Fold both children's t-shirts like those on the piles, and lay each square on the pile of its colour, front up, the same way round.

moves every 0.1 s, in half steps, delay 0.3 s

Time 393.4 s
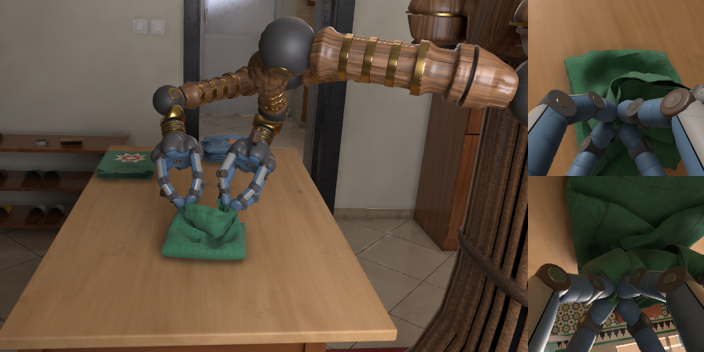C519 R462616552524574437571443459010t500484674i514499673m499513674r487498673e527551659 L490616552466571439435435461007t500515674i513502673m500488673r487500672e517518503

R502518504494500501500 L502520504494500499500
R502518502496500500500e504510498 L502518502496500502500
R502516502496500500500e500508496 L502516502496500502500
R502514500496500502500m501479486e504512498 L502516500
R502514500496500500500e502514496 L502516500496500500500
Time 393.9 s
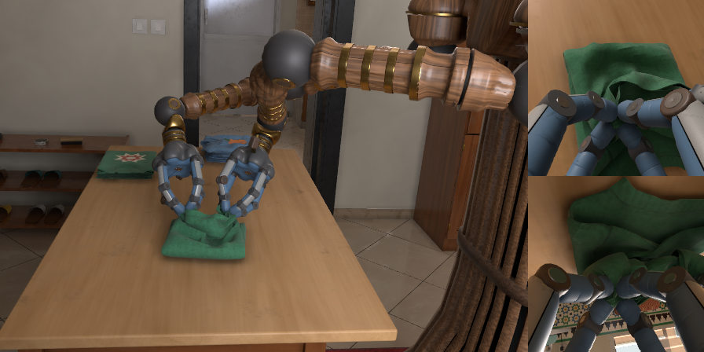C519 R462622554524570433571440463010t500484674i514499673m499513674r487498673e531559660 L490621554466567434434433466007t500515674i513502673m500488673r487500672e519524509

R502510500498500500500
L504502498
hold
hold
hold
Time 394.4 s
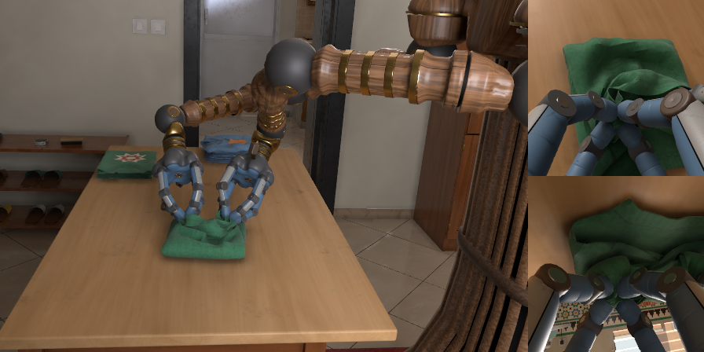C519 R462625555524568430571439465010t500484674i514499673m499513674r487498673e532562660 L490625555466565432434432468007t500515674i513502673m500488673r487500672e520527513

R502500498
R502500496
R503500494
hold
hold
hold
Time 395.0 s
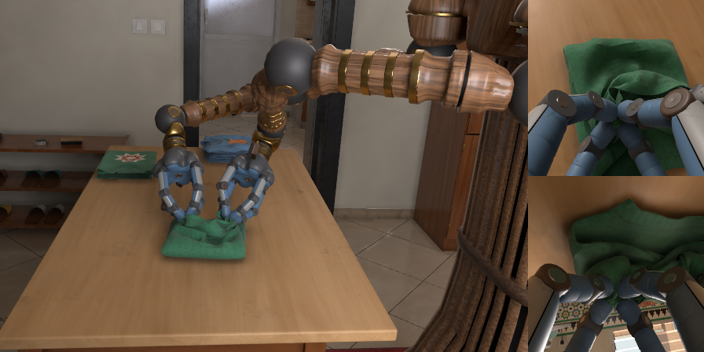C519 R462625554524568430571439465010t500484674i514499673m499513674r487498673e532562660 L490624554466565432434432468007t500515674i513502673m500488673r487500672e520527512

hold
R500498498504500500500t500511494i483501489m501482488r517502489 L502500498504500500500t500489494i484498490m500516489r516500490
R500496498508500501500t500503499i494501497m501494496r506502497 L502498498508502501500t500498499i495498497m500505497r505500498
R500496496510500501500t500488504i513501504m501513504r487502504 L502498496510502499500t500513503i513498504m500486504r486500504
R500496496512500501500t500489504i513501505m501513505r487502505 L504500496512500499500t500511504i513498506m500486506r487499506
R500498496514500499500t500483504i520501505m500520505r480502505 L504500496514498501500t500517504i520498506m499479506r480499506
R500498498514500499500i514500503r486500503 L504500498516500501500t500511502i514499503m500485503r486500503e491482471
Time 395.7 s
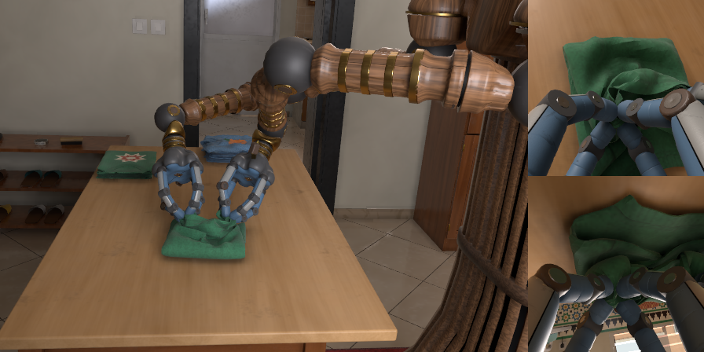C519 R462625554524570432571440463010t500484675i514499673m499513674r486498674e531560659 L490624555465567434434432466008t500515674i513502673m500487673r487501673e519526511

R502500496516500501500i508500501m500509501 L502498496518500500500m500491501r491500501
R500498496520500502500t500499500i501500500m500502500r498500500e472454481 L502498496520500498500t500501500i502500500m500498500r498500500
R501498494524500500500t500499500i501500500m500501500r499500500 L505500494522498498500t500501500i502500500m500499500r498500500
R499498494526500500500 L505500492524498498500r499500500
R501500494526498500500 L505500492526498498500e488484437
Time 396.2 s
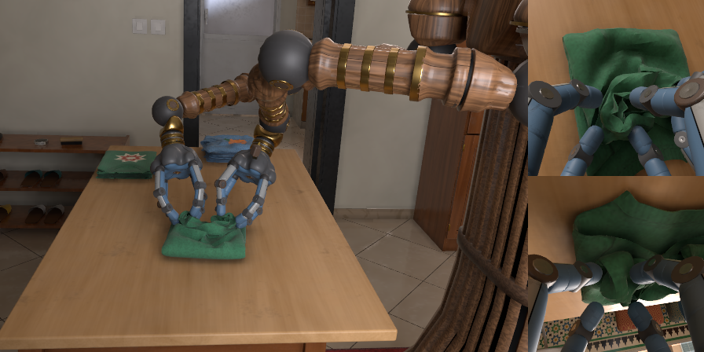C519 R461624554523578442571446456049t500465679i534500679m500534679r466500679e527553658 L490624555465575444434438457049t500534679i534500679m500466679r466500679e517523502

R501500492526498500500 L503500492528500499500e490482437
R501500492528500501500 L505500494528500497500e490492431
R501500494528500501500 L505500494526498496500
R498500496528500501500e470456453 L502502496526498496500
R500502498528500501500 L502504498526500496500e496504431
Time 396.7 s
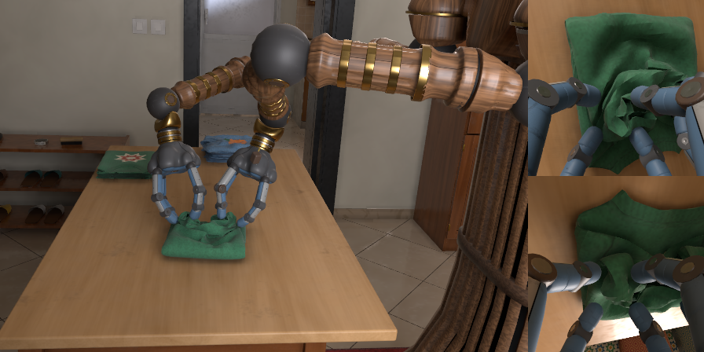C519 R461625554523590462572458445051t500465679i535500679m500535679r465500679e519540650 L491624554466587463434450443050t500535679i536500679m500465679r465500679e513519486

R500502500526500500500 L500504498526500496500
R500502500526500502500 L502504500526498496500
R504508504524500500500 L504510502524500496500
R500504504520498500500 L502504504520500496500
R499506508516498501500 L501504506517500493500e503506468
